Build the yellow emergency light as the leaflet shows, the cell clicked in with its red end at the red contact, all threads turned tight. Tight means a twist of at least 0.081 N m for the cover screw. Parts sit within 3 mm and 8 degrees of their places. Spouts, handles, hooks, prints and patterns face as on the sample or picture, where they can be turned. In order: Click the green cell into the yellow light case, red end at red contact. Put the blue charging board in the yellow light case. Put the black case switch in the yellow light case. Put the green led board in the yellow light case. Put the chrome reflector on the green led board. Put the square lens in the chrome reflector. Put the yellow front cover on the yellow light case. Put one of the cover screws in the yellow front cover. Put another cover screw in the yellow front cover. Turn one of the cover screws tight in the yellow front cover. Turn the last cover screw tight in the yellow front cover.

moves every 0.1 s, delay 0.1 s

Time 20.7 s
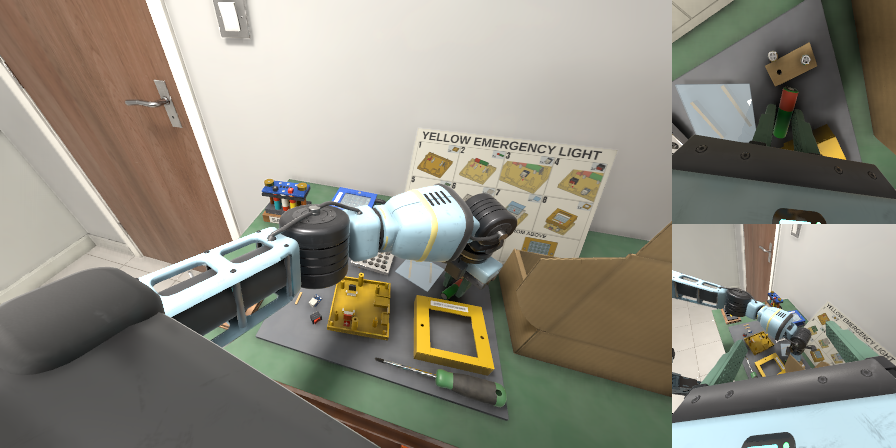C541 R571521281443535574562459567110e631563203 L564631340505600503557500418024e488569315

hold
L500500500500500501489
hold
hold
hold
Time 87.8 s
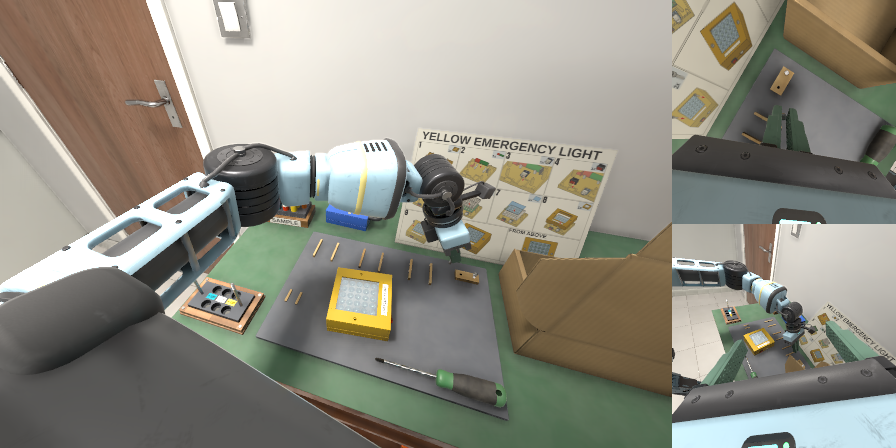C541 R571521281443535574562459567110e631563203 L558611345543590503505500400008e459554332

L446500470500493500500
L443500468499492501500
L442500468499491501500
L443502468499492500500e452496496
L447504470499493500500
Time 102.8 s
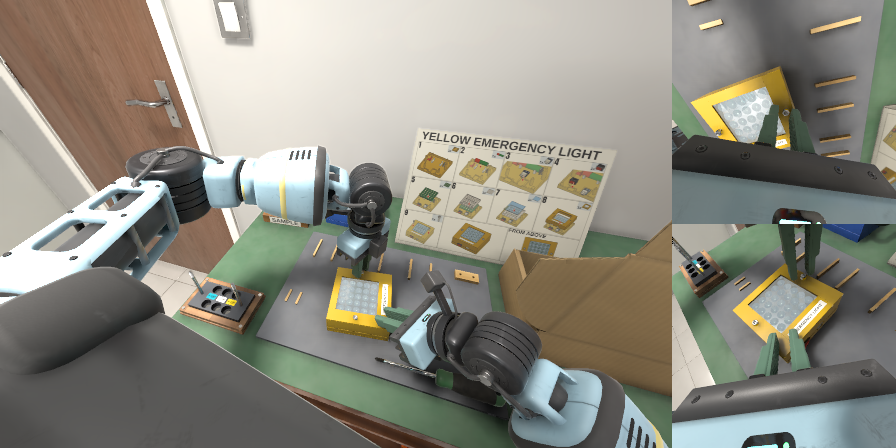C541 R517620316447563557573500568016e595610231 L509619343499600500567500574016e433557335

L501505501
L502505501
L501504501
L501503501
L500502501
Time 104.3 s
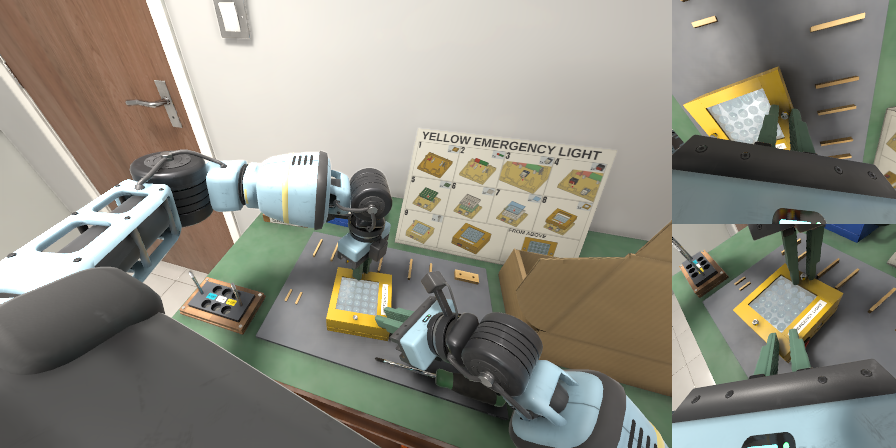C541 R517620316447563557573500568016e595610231 L509622343500600500567500574016e434559335

L500499500500524500500
L500500500500545500500
L500500500500555500500
L500500500500557500500
L500500500500557501500
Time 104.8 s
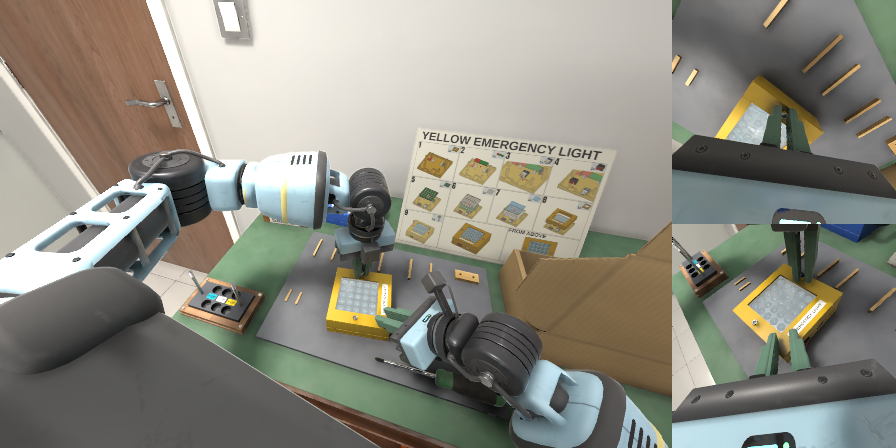C541 R517620316447563557573500568016e595610231 L509622343501600500598499517009e433559335

L500500500500557501500
L500500500500557500500e501494501
L500500500500557500500
L500500500500557501500
L500500500500558501500
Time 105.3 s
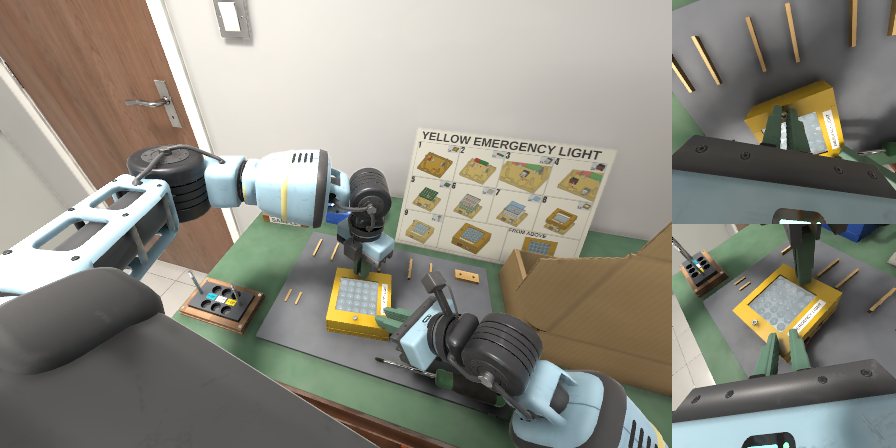C541 R517620316447563557573500568016e595610231 L509621343500600500563500423009e433557335

L500500501500557500500
L499499501500557500500
L499499501500557501500
L500500501500483500500
L501500501
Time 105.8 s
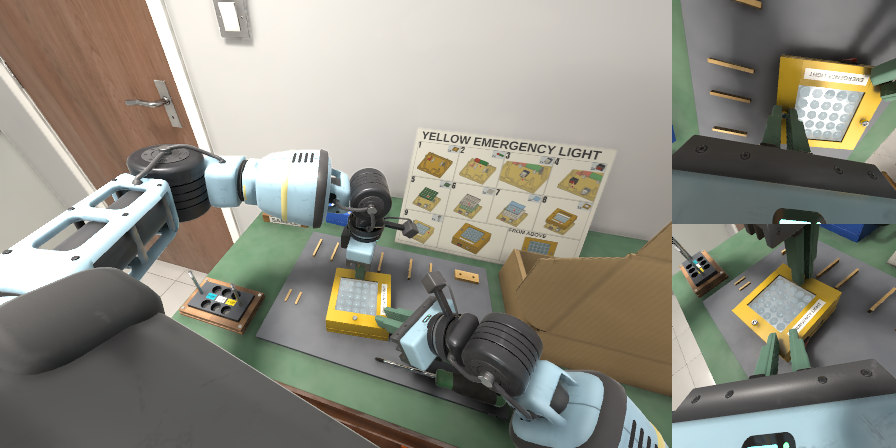C541 R517620316447563557573500568016e595610231 L509621343500600500471500404009e434556335

hold
hold
hold
L501500500500500500507
L501500501
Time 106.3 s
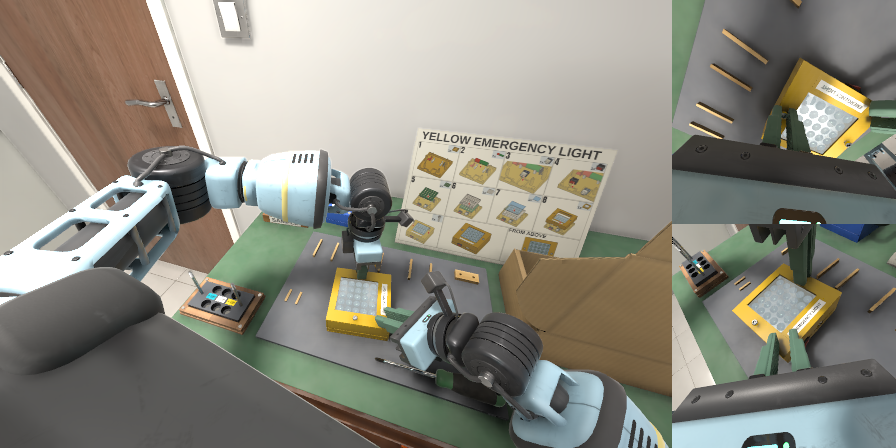C541 R517620316447563557573500568016e595610231 L509621343500600500509500400011e434557335

L500501501
hold
R500507500 L500502500
L500503500
hold
R501506500498500499500 L500500500
hold
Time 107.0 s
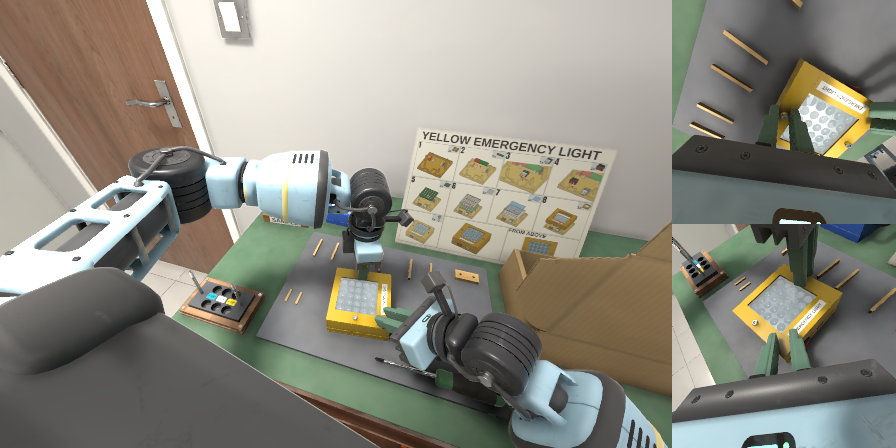C541 R517620316447563557573500568016e595610231 L510622343500600500509500400016e434557335

hold
hold
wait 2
L500500501500479500500
L499500501500458500500
L499500501500449499500
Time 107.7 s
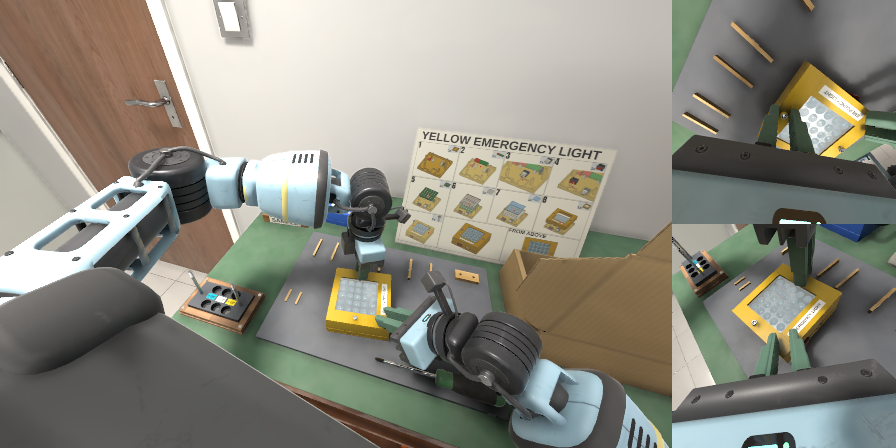C541 R517620316447563557573500568016e595610231 L509621343500600500530500404016e434557335

L500500500501448500500
L500500500500448500500
L501500500500448500500e500500500
L500501501500448500500
L500500501500448500500
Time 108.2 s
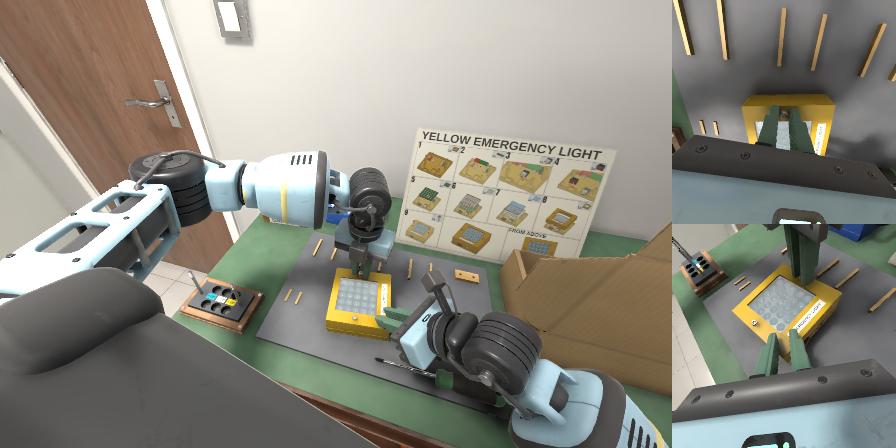C541 R517620316447563557573500568016e595610231 L509621343500600500595500470016e433559335

L500500500500448500500
L500500500500448500500
L500501500500449499500e500500500
L500501500500452500500
L500500500500470500500
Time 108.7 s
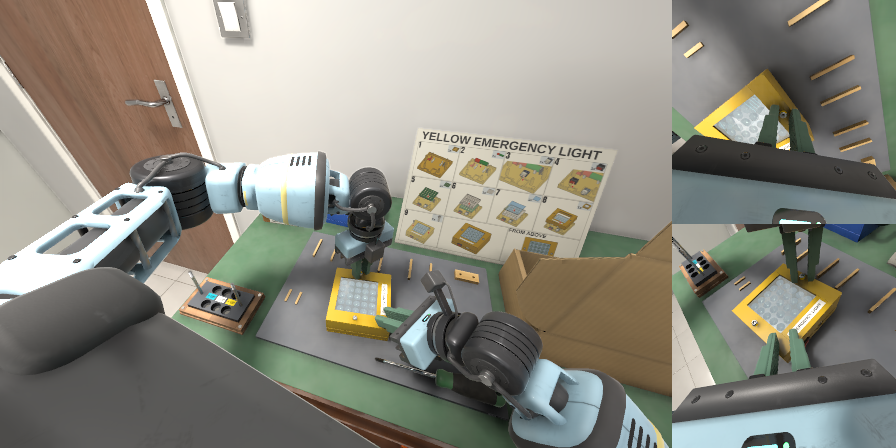C541 R517620316447563557573500568016e595610231 L509621343500600500580500560016e433560335

L500500500500493500493
R501507499 L500500501500523500500
L500500501500547500500
L500500501500557500497
L500500501500558501500
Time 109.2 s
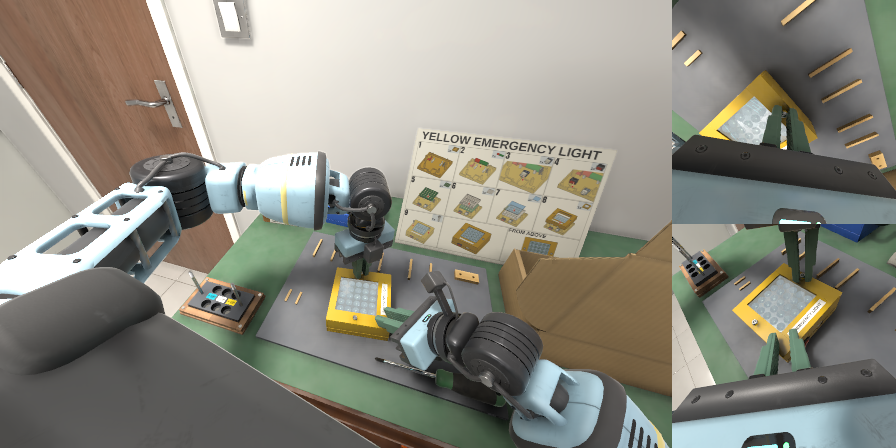C541 R517620316447563557573500568016e595610231 L509621343500600500593500536009e433560335

R500507500 L500500501500557501500
L500500501500557500500
L500500501500557500500e500494501
L500500501500558500500
L500500501500558500500
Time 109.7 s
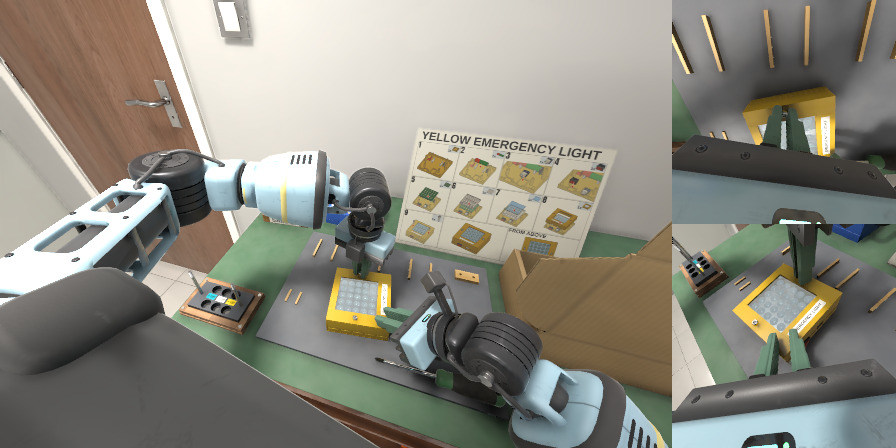C541 R517620316447563557573500568016e595610231 L509621343500600500577500436008e433558335

L500500501500557501500
L500500501500557501500
L500500501500557500500
L500500501500557500500
L500500501500557500500e501495500
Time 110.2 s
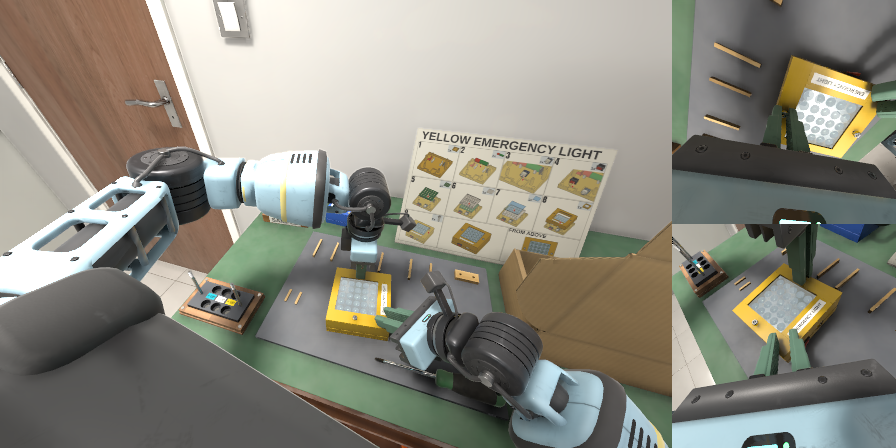C541 R517620316447563557573500568016e595610231 L509621343500600500481500402008e433557335

L500500501500557500500
L500500501500558501500
L500500501500558501500
L500500501500557500500
L500500501500557500500
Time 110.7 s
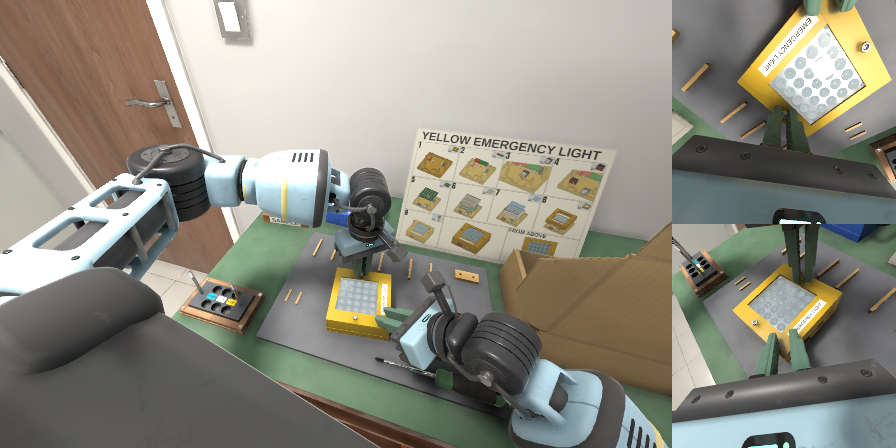C541 R517620316447563557573500568016e595610231 L509621343500600500405500470008e433556335

L500500501500557501500
L500500501500552501500
L500500501500531500500e501496500
L500500501500511500500
hold
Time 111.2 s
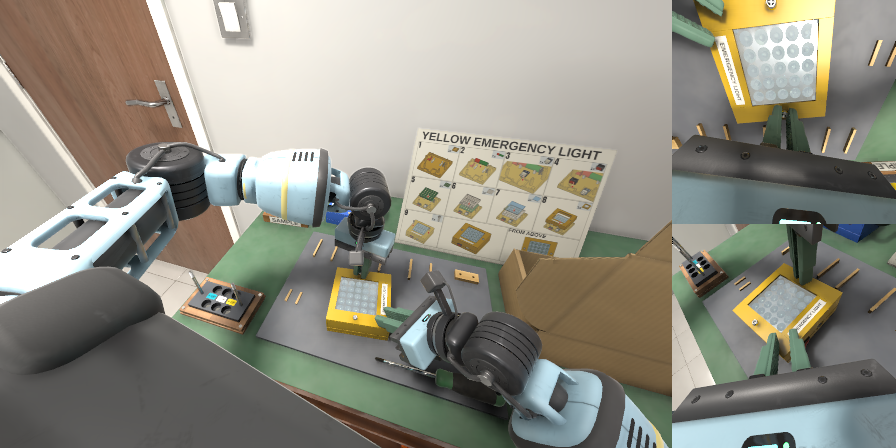C541 R517620316447563557573500568016e595610231 L509622343500600500412501548008e434556335

hold
L500500501500476500507
L500500501500452500500
L500500501500443500500
L501501500500443500500
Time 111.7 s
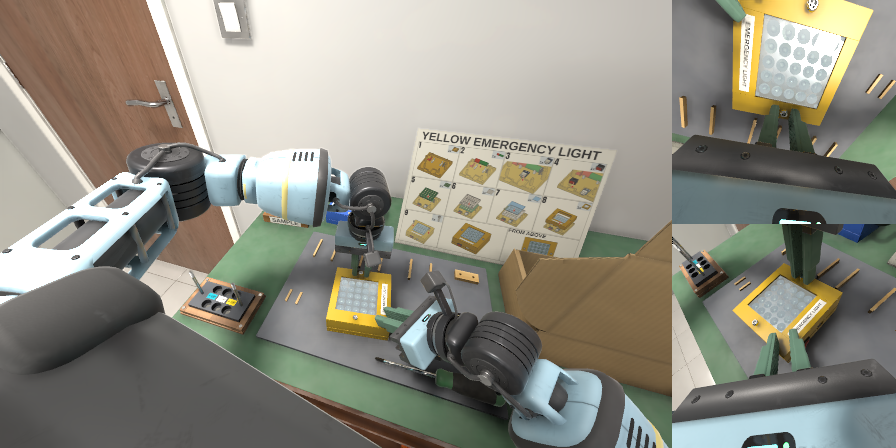C541 R517620316447563557573500568016e595610231 L509621343500600500400500506015e434556335

L500501500500443500500e500499501
L500500500500442500500
L500500500501442500500
R501506500 L501500500501443499500
L500501500500443499500
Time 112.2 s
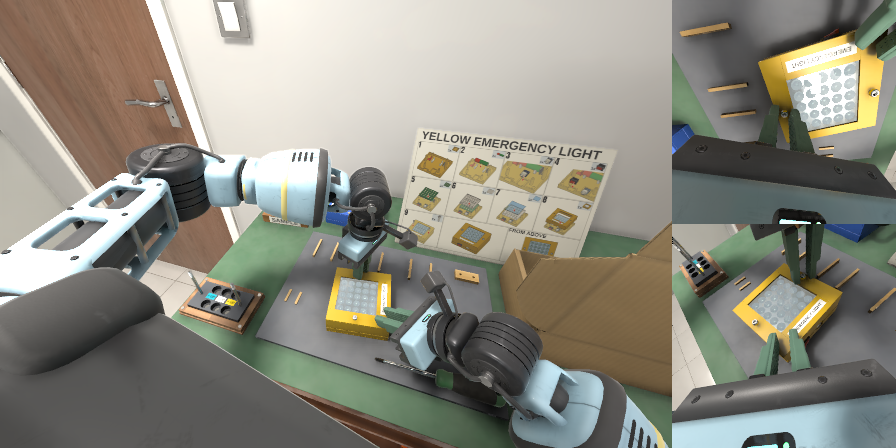C541 R517620316447563557573500568016e595610231 L509621343500600500447500415015e433556335

L500500501500443499500
L500500501500443500500e500499500
L500500500500443500500
L500500500500443500500
L500500500500443499500
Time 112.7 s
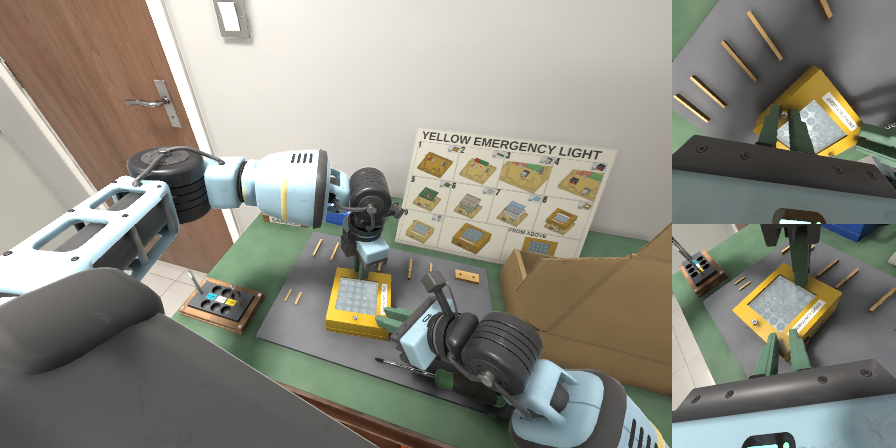C541 R517620316447563557573500568016e595610231 L509621343500600500548500412015e433557335

L500501501500443499500
L500501501500443500500
L500500500500442500500e501500500
L501500500500443500500
L500500500500442500500
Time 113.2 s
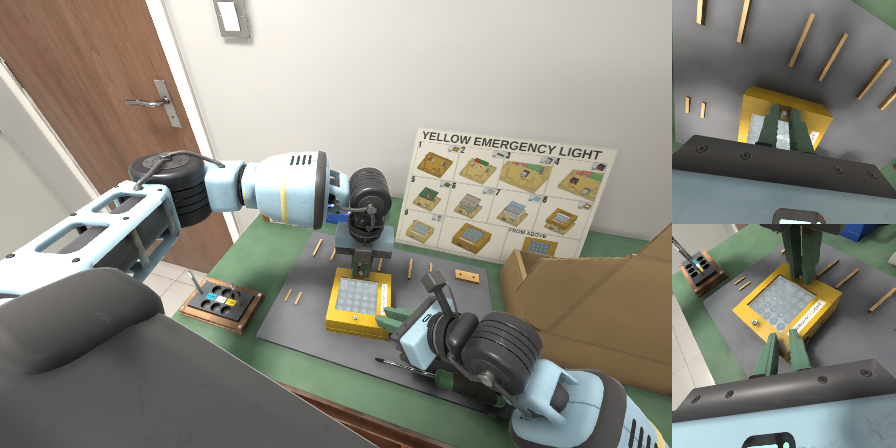C541 R517620316447563557573500568016e595610231 L509621343500600500600500500015e433559335

L500501500500441500500
L500500500500446499500
L500500501500467500500
L500501501500494500493
L501501501500526500500e501495500
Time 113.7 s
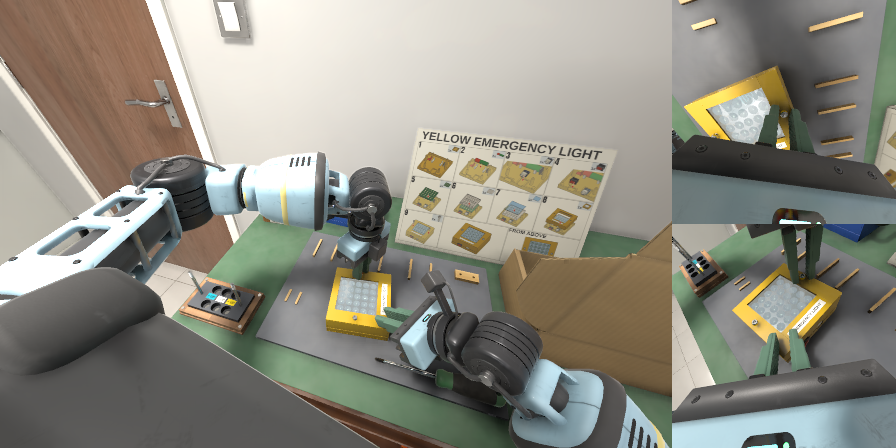C541 R517620316447563557573500568016e595610231 L509621343500600500568500573015e433561334

L500500500500549500500
L500500500500557500500
R500507499 L500500500500557501500
L500500500500558501500
L500500500500558500500
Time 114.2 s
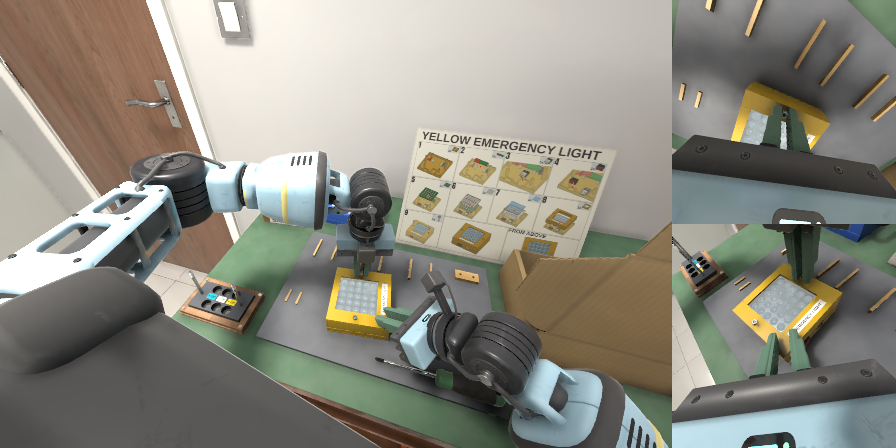C541 R517620316447563557573500568016e595610231 L509621343500600500600500492009e433559335

R501507500 L500500500500557500500
L500500500500557501500e501495501
L500500500500557501500
L500500500499558501500
L500500501499557500500
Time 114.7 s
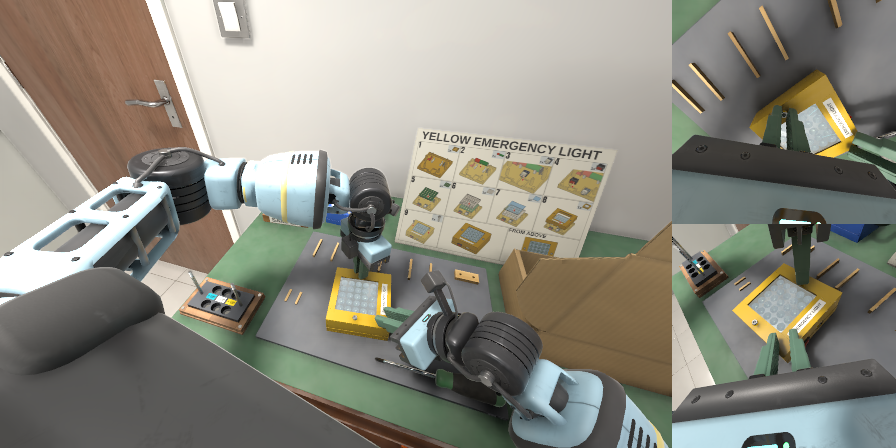C541 R517620316447563557573500568016e595610231 L509621343500600500541500409009e433558335

L500500501500557500500
L500500501500557500500
L500500501500557501500e501495500
L500500501500557501500
L500500501500558500500
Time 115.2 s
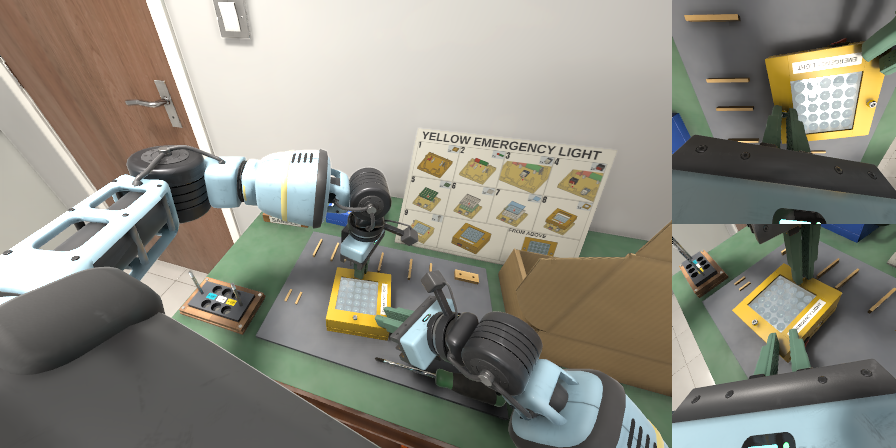C541 R517620316447563557573500568016e595610231 L509622343500600500440500420009e433557335

L500500501500558500500
L500500501500557501500
L500500501500557501500
L500500501500557500500
L500500501500550500500e501495501
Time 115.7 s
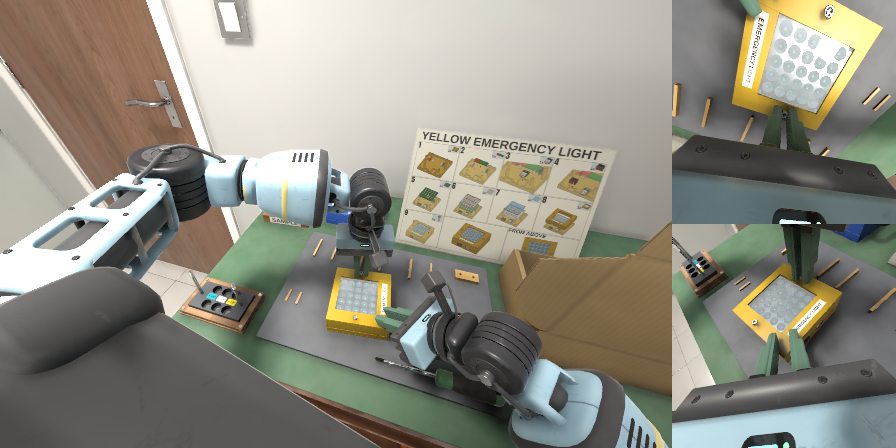C541 R517620316447563557573500568016e595610231 L509622343500600500401500513009e434556335

L500500501500529501500
L500500501500510501500
R501506500
hold
L500500501500493500507
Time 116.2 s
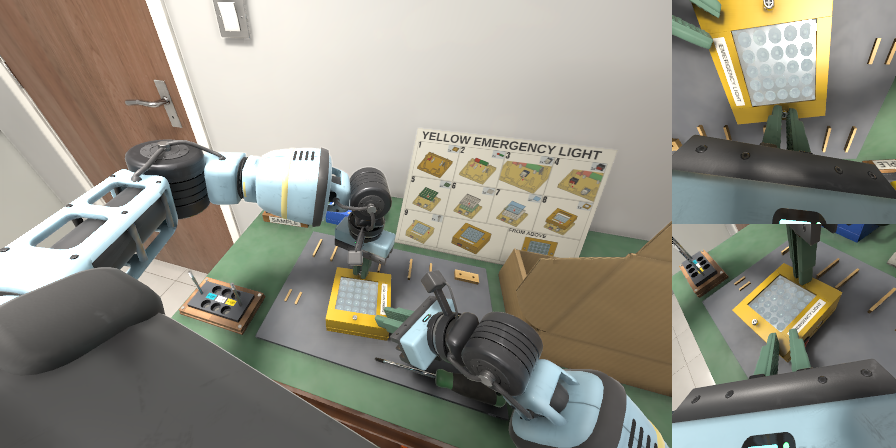C541 R517620316447563557573500568016e595610231 L509621343500600500413500548009e434555335

L500500501500471500500
L500500500500452499500
L501501500500444499500
R500507499 L501500500500443500500
L500501500500443500500
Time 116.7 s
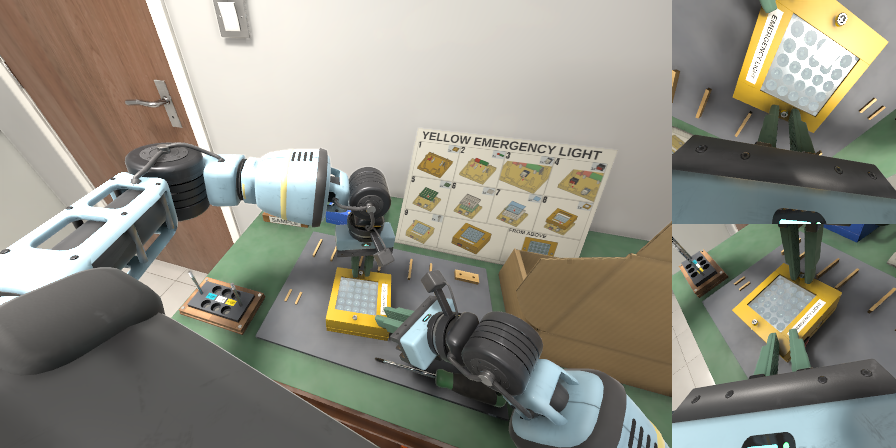C541 R517620316447563557573500568016e595610231 L509621343500600500402500480016e433556335

L500501500500443500500e500499500
L500500500500443500500
L500499501500443500500
L500501500500443500500
L500501501501442499500
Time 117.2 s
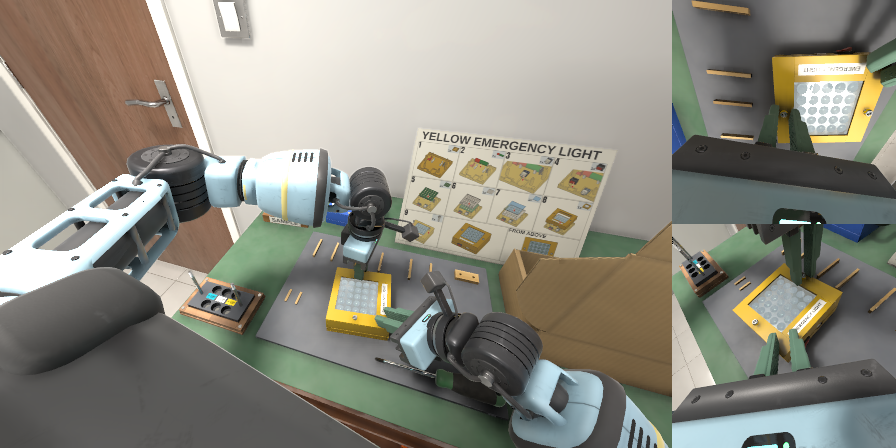C541 R517620316447563557573500568016e595610231 L509621343500600500470500405016e433557335

L501500500501443499500
L500500500500443500500e500500500
L500501501500443500500
L500500501500442499500
L500500500500443499500
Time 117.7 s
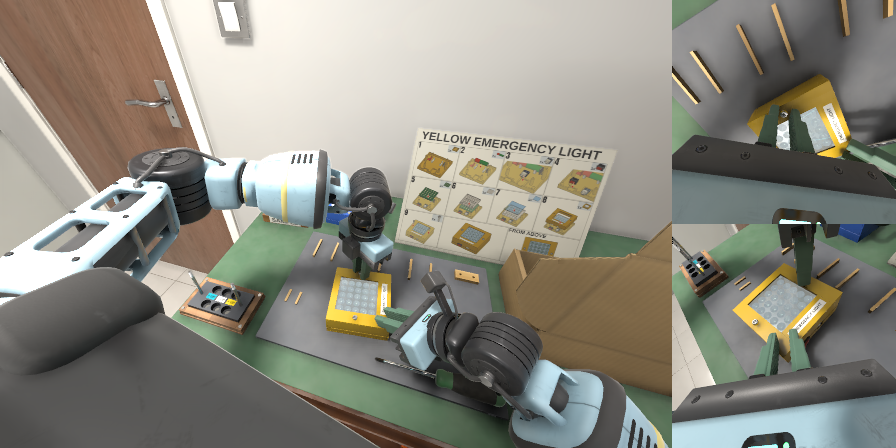C541 R517620316447563557573500568016e595610231 L509621343500600500569500427016e433558335

L500500500500443500500e501501500
L500501501500443500500
L500500501500442500500
L500500500500442500500
L501500500500441499500e500501500
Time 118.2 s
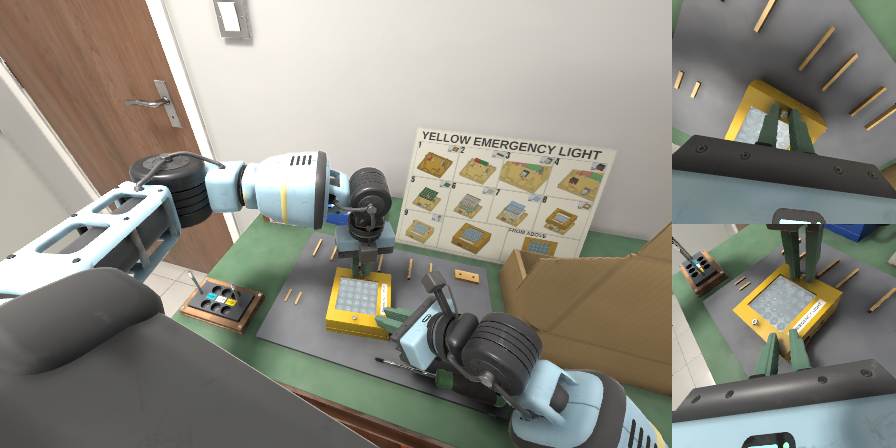C541 R517620316447563557573500568016e595610231 L509621343500600500597500526016e433559335

L500501500500450499500
L500501501500472500500
L500501501500501500493
L500500501500531500500
L500500500500551501500
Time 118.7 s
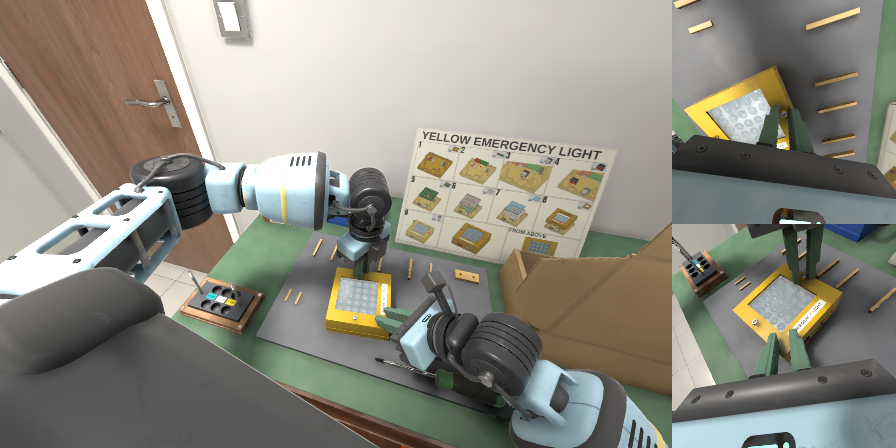C541 R517620316447563557573500568016e595610231 L509621343500600500575500566009e433560335

L500500500500558501497
L500500500500558501500
L500500500500557500500
L500500500499558501500e501494500
L500500500500558501500
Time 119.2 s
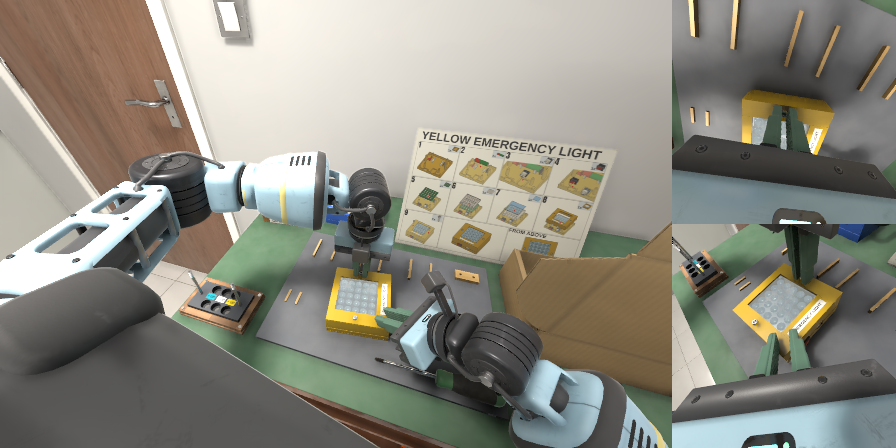C541 R517620316447563557573500568016e595610231 L509621343500600501595500467008e433559335

L500500500500557501500
L500500500500557500500
L500500500500558500500
L500500500500558501500
L500500500500557501500
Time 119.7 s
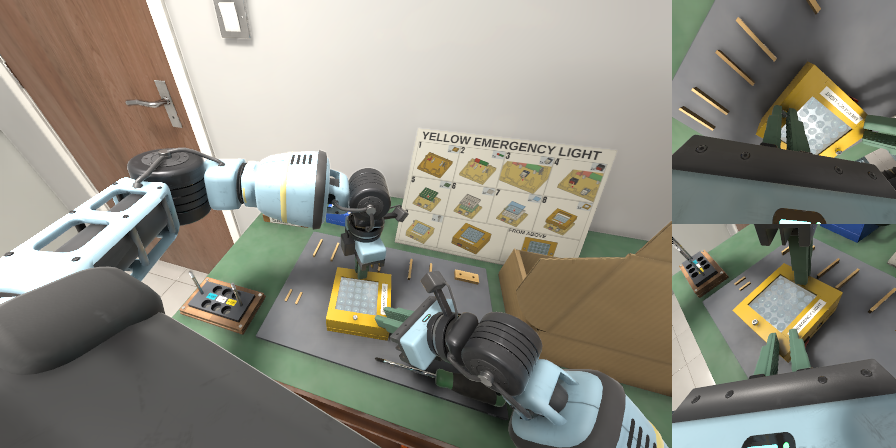C541 R517620316447563557573500568016e595610231 L509622343501600500516500401008e433558335

L500500501500557501500
L500500501500557501500e501495501
L500500500500557501500
L500500500500557500500
L500500500499557501500
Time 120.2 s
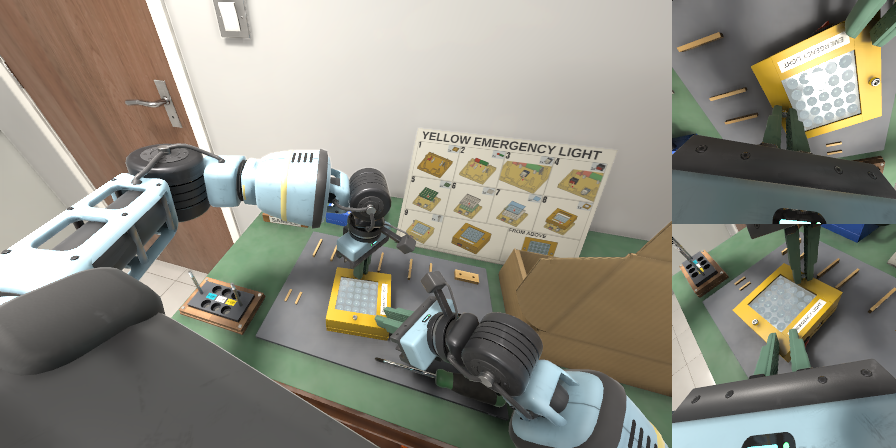C541 R517620316447563557573500568016e595610231 L509621343500600500422501437008e433556335

L500500500500558501500
R501506500 L500500501500557501500
L500500501500557501500
L500500501500547500500e501495500
L500500500500525500500
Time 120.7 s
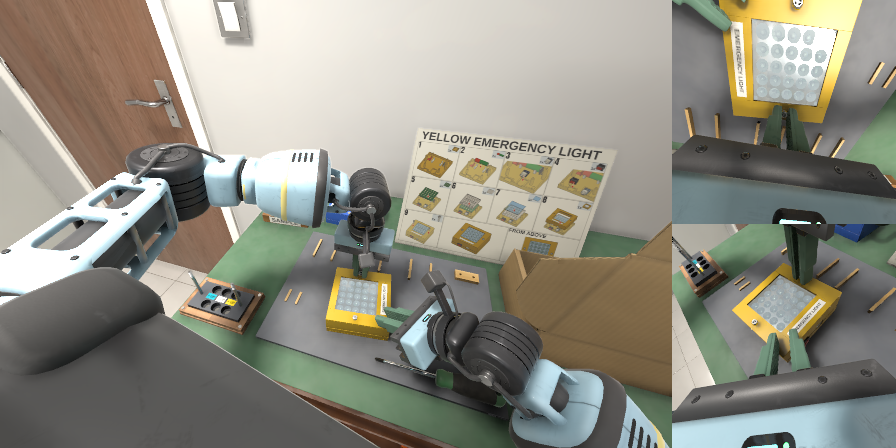C541 R517620316447563557573500568016e595610231 L509621343500600500407500537008e433556335

R500507499
hold
hold
L500500501500476500507
L501500501500453500500
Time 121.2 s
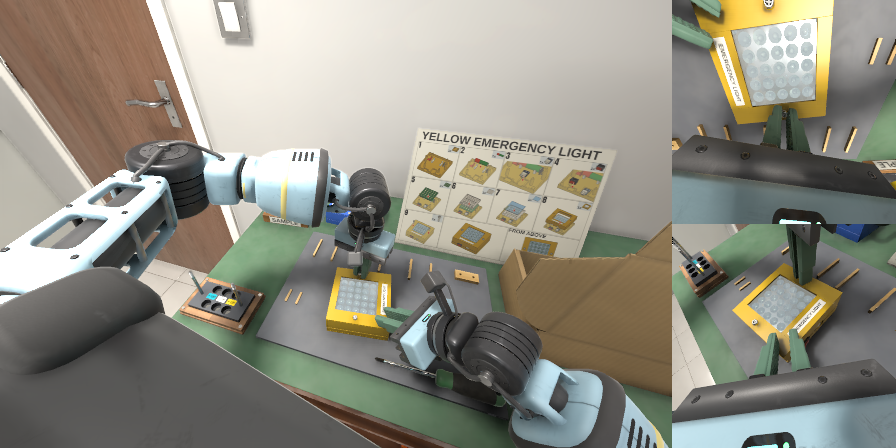C541 R517620316447563557573500568016e595610231 L509622343500600500411500545009e433555335

L500500500500443500500
L500500500500443500500
L500500500500443499500
L500501501500443499500e500500500
L500500501500443500500
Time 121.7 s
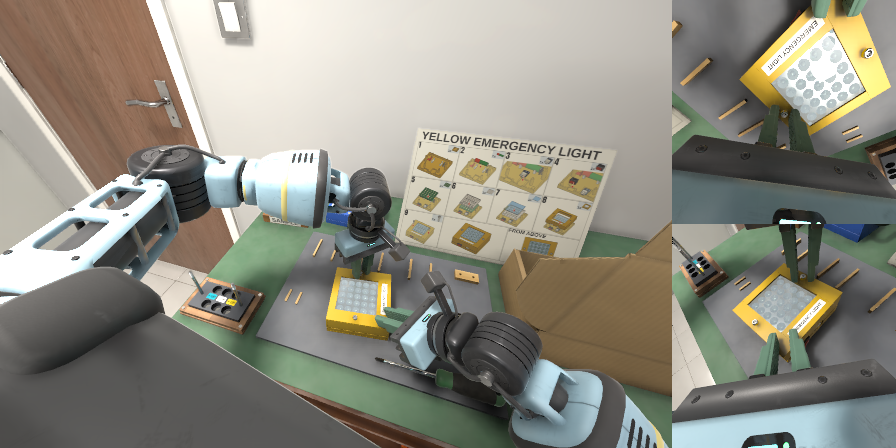C541 R517620316447563557573500568016e595610231 L509622343500600500416500445015e433557335

L501500501500442500500
L500501500500442499500
L500500500500443499500
L500500500500443499500e500500500
L500501500500442500500
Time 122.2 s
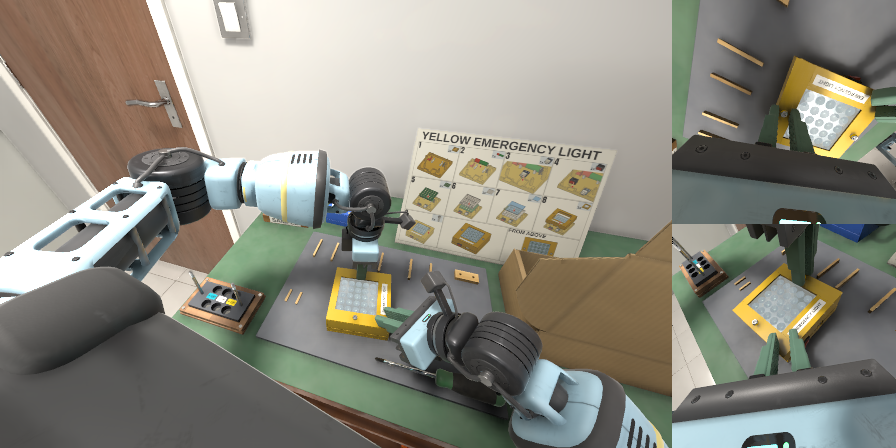C541 R517620316447563557573500568016e595610231 L509621343500600500507500400015e433558335

L500500501500442500500
L500500501500443500500
L500501501500443500500
L500500500500443500500e500500500
L501500500500443499500
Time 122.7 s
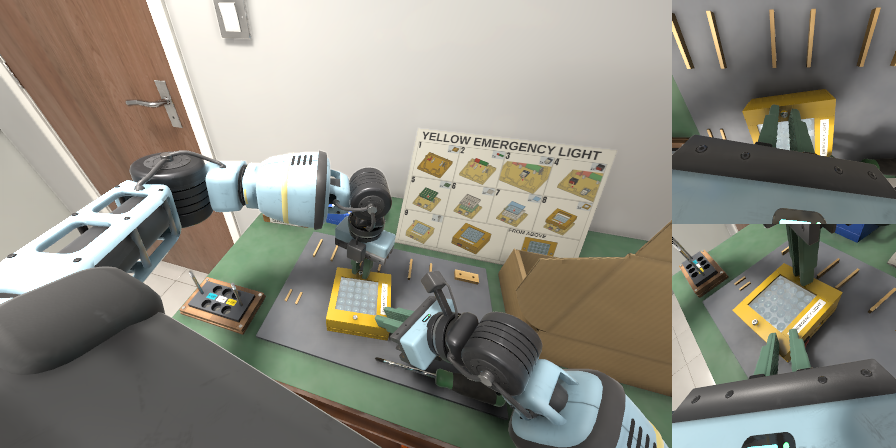C541 R517620316447563557573500568016e595610231 L509622343500600500591500459015e433559335

L501500500501443499500
L500501500500442500500
L500501500500441500500
L500500501500446500500e500500500
L500500501500467500500
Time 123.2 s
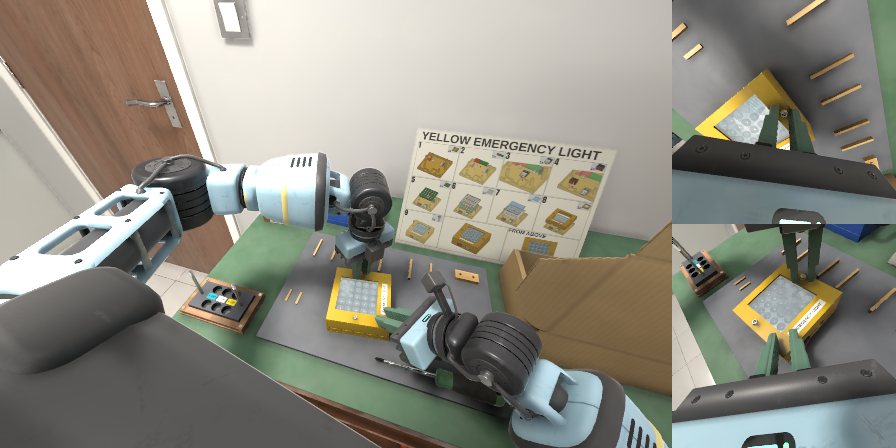C541 R517620316447563557573500568016e595610231 L509622343500600500580500560015e433561335

L500500501500494500493
L500501500500526500500
L500500500500549500489
L500500501500557501500
L500500501500558501500
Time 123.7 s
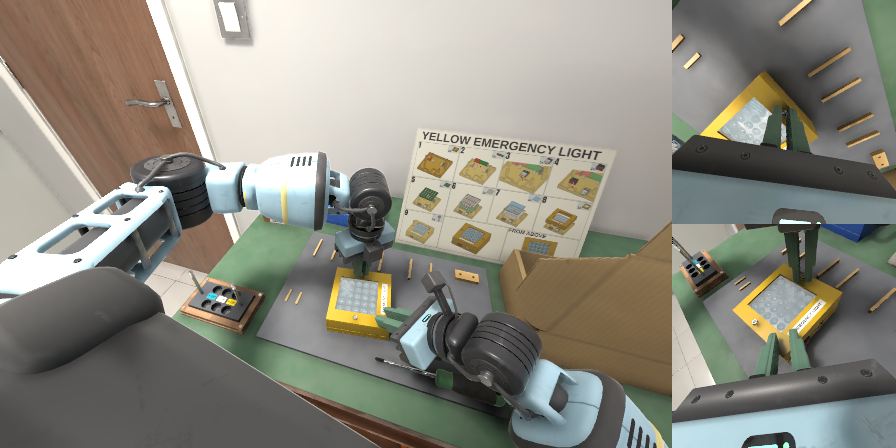C541 R517620316447563557573500568016e595610231 L509622343500600500594500534008e433560335

L500500501500558501500
L500500500499558501500
L500500500500557501500e501494501
L500500500500557501500
L500500501500557501500
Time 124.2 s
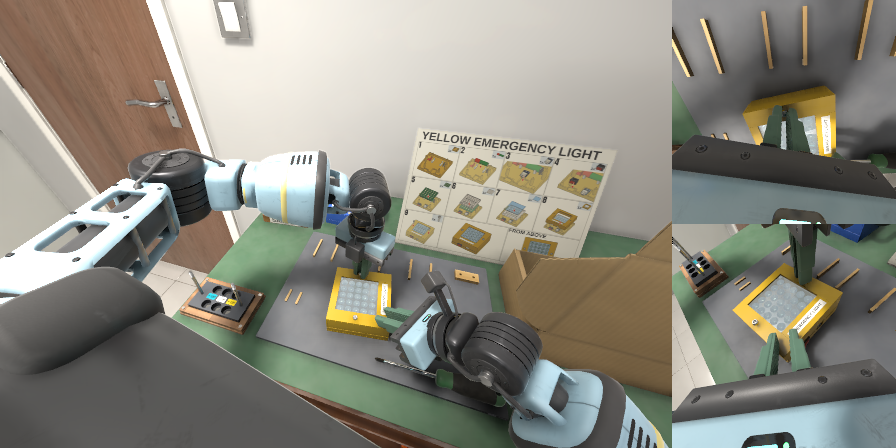C541 R517620316447563557573500568016e595610231 L509621343500600500575500434008e433558335

L500500501500557501500
R501506500 L500500501500557501500
L500500500500558501500
L500500500500557501500
L500500500500557501500e501495500
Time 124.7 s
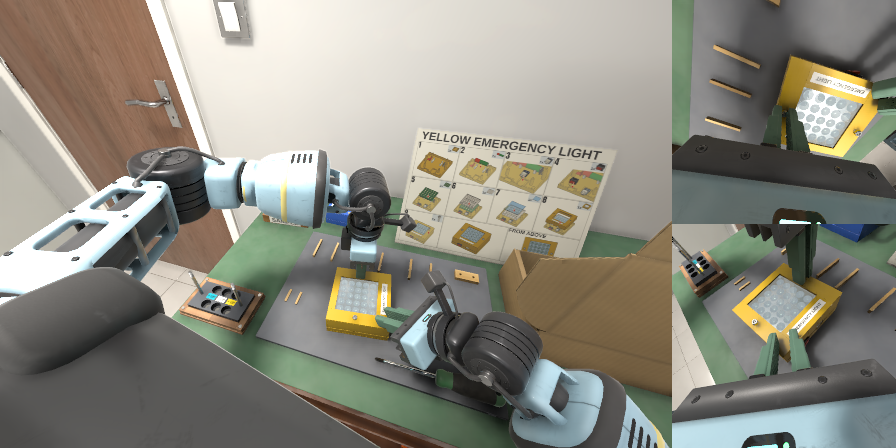C541 R517620316447563557573500568016e595610231 L509621343500600500478500402008e433557335

L500500500500557500500
R500507499 L500500500500558500500
L500500500500557501500
L500500500500557501500
L500500500500557500500
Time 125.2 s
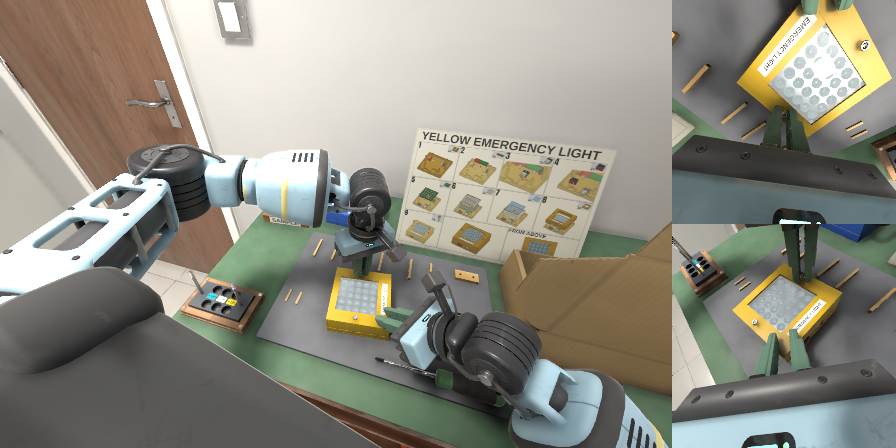C541 R517620316447563557573500568016e595610231 L509622343500600500404500471008e434556335

L500500500500558500500
L500500500500551501500e502495501
L501500501500529501500
hold
hold
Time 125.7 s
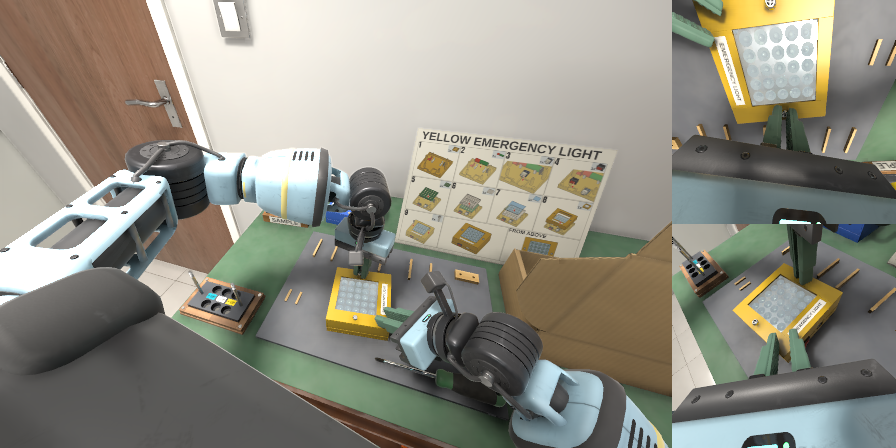C541 R517620316447563557573500568016e595610231 L509621343500600500412500548008e434555335

R501506500 L500500500500500500500
hold
L500500500500493500510
L500500500500472500507
L500500501500452500500
L500500501500444500500
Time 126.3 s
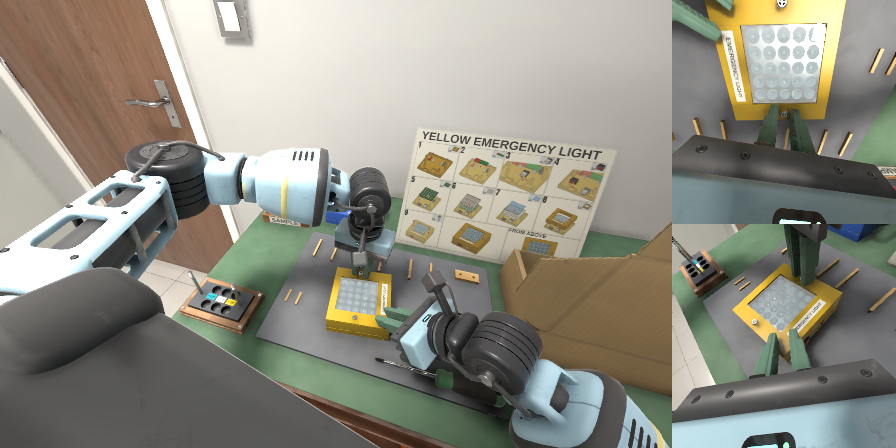C541 R517620316447563557573500568016e595610231 L509621343500600500405500532015e434555335

L500500501500443500500
L500501500500443500500e500500500
L500501500500443500500
L500500500500443500500
L500501500500442500500
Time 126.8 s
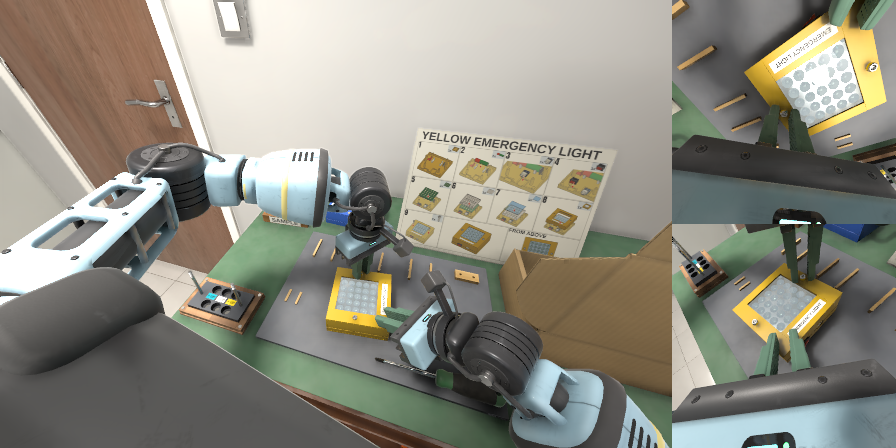C541 R517620316447563557573500568016e595610231 L509621343500600500425500434015e434556335

R500507500 L500501501501442499500
L500500501501443499500e499499500
L500500500500443500500
L500500500500443500500
L500500500500442499500
